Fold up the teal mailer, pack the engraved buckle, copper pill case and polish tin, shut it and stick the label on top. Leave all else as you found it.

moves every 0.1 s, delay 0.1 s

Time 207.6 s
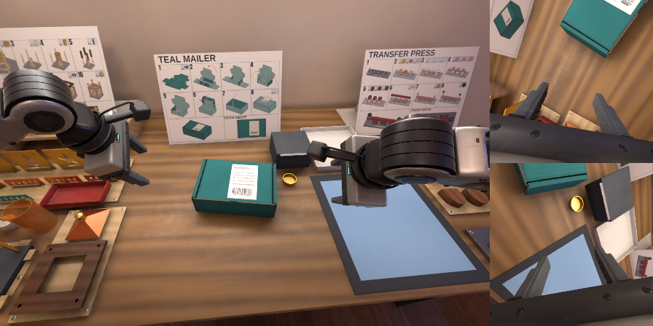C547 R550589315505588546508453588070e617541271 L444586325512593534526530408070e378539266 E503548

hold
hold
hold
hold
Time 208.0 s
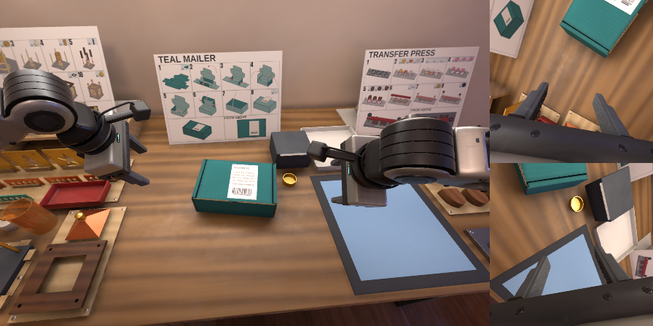C547 R550589315505588546508453588070e617541271 L444586325512593534526530408070e378539267 E503548

done
